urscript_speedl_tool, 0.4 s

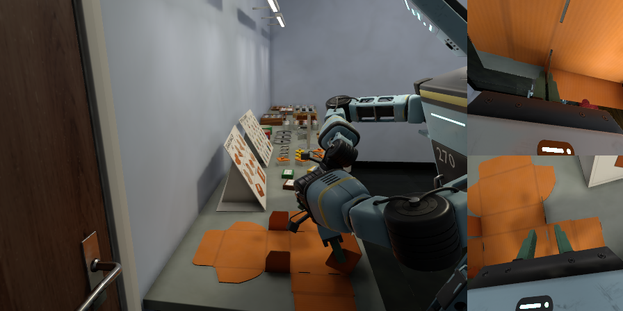R 207 448 990, -57 82 7, 12 0 99, 36. L 259 493 746, 37 93 -4, 13 -1 99, 2. Base. Camera 552, -1 27 96, 100 4 0

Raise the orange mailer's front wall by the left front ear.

speedl(in_tool([-0.030, 0.000, 0.032, 0.00, 0.01, 0.00]), a=5) # right
rq_move(171) # right
speedl(in_tool([0.044, -0.001, 0.007, 0.00, -0.70, -0.01]), a=5) # left
rq_move(255) # left
set_base([0.000, 0.000, 0.000])
